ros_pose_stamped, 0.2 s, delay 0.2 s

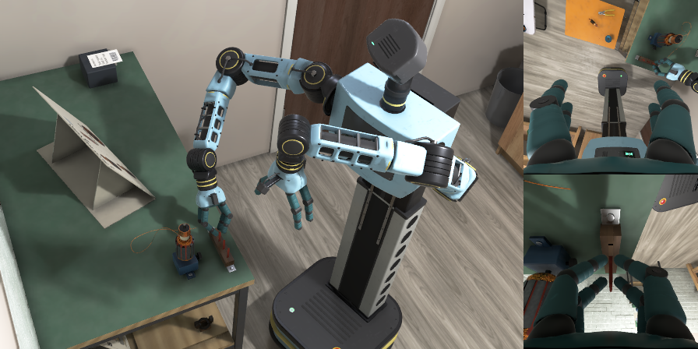R 441 -239 64, 17 55 -82, -95 30 0, 8, tips 19 -12 131, 19 12 131, -19 12 131, -19 -13 131. L 481 30 477, 0 0 -100, 0 -100 0, 112, tips 19 66 131, 19 -66 131, -19 -66 131, -19 66 131. Base. Camera 1221 624 1631, -49 -45 -75, -73 68 7
right_pose: {position: {x: 0.4409, y: -0.2395, z: 0.0637}, orientation: {x: -0.565, y: 0.769, z: 0.177, w: 0.242}}
right_gripper: {position: 0.0076}
right_thumb: {thumb_x: 0.0186, thumb_y: -0.0115, thumb_z: 0.1312}
right_index: {index_x: 0.0186, index_y: 0.0123, index_z: 0.1311}
right_middle: {middle_x: -0.0186, middle_y: 0.0125, middle_z: 0.1312}
right_ring: {ring_x: -0.0186, ring_y: -0.0130, ring_z: 0.1310}
left_pose: {position: {x: 0.4814, y: 0.0304, z: 0.4766}, orientation: {x: -1.000, y: 0.000, z: 0.001, w: 0.001}}
left_gripper: {position: 0.1117}
left_thumb: {thumb_x: 0.0186, thumb_y: 0.0661, thumb_z: 0.1310}
left_index: {index_x: 0.0186, index_y: -0.0661, index_z: 0.1310}
left_middle: {middle_x: -0.0186, middle_y: -0.0661, middle_z: 0.1310}
left_ring: {ring_x: -0.0186, ring_y: 0.0661, ring_z: 0.1310}
base: {forward: 0.0000, left: 0.0000, turn_left: 0.000}

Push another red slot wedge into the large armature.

right_pose: {position: {x: 0.4406, y: -0.2387, z: 0.0608}, orientation: {x: -0.565, y: 0.769, z: 0.176, w: 0.242}}
right_gripper: {position: 0.0000}
right_thumb: {thumb_x: 0.0186, thumb_y: -0.0050, thumb_z: 0.1313}
right_index: {index_x: 0.0186, index_y: 0.0045, index_z: 0.1311}
right_middle: {middle_x: -0.0186, middle_y: 0.0090, middle_z: 0.1313}
right_ring: {ring_x: -0.0186, ring_y: -0.0096, ring_z: 0.1311}
left_pose: {position: {x: 0.4814, y: 0.0305, z: 0.4766}, orientation: {x: -1.000, y: 0.000, z: 0.000, w: 0.001}}
base: {forward: 0.0002, left: 0.0000, turn_left: 0.000}
